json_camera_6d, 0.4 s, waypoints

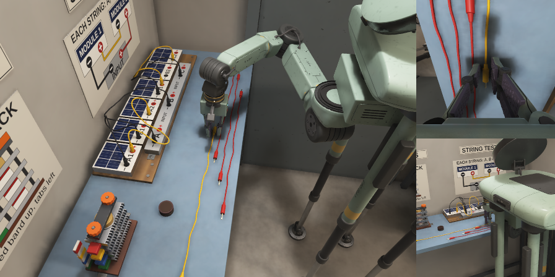R 21 -29 1093, 1 68 73, -99 -12 12, 20. Camera 806, -1 -68 -74
{"arm": {"position": [0.021, -0.029, 1.093], "rotation": [-0.165, 0.725, -0.669, -0.986, -0.117, 0.117], "gripper": 0.020}}

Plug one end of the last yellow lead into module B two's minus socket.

{"arm": {"position": [0.021, -0.029, 1.093], "rotation": [-0.165, 0.725, -0.669, -0.986, -0.118, 0.116], "gripper": 0.008}}
